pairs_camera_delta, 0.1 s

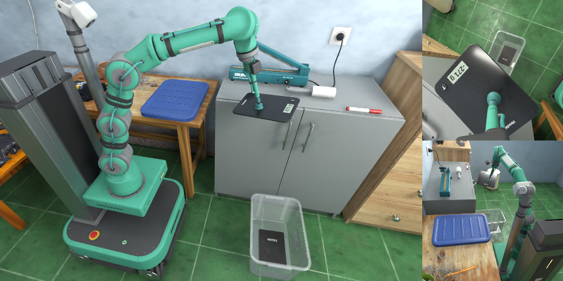R 187 -127 836, 32 69 65, -86 50 -11, 0. Camera 1321, 0 -76 -65

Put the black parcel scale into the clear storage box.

position x=+10 y=+50 z=-11 rotation rx=+0.5 ry=+5.6 rz=+3.4
